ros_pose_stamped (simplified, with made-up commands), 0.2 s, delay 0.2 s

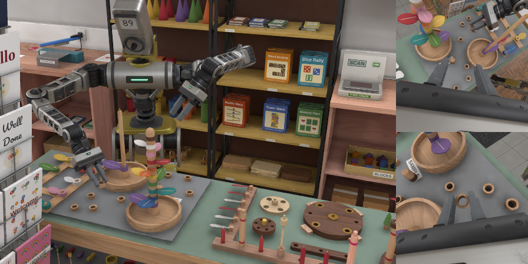R 605 -94 946, 49 53 -69, 73 -68 0, 26. L 516 182 1171, 30 -59 -75, -89 -45 0, 52. Base. Camera 2018 259 1800, -91 0 -42, 0 100 0
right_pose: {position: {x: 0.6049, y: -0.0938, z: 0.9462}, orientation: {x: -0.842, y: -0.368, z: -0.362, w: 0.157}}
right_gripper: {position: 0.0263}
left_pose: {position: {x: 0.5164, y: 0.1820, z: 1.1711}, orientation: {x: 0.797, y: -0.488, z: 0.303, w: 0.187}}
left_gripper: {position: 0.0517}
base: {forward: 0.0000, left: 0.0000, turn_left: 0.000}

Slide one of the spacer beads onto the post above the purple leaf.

right_pose: {position: {x: 0.5547, y: -0.0997, z: 1.0338}, orientation: {x: -0.838, y: -0.378, z: -0.357, w: 0.164}}
right_gripper: {position: 0.0000}
left_pose: {position: {x: 0.5163, y: 0.1818, z: 1.1713}, orientation: {x: 0.797, y: -0.488, z: 0.303, w: 0.187}}
base: {forward: -0.0001, left: 0.0000, turn_left: 0.000}
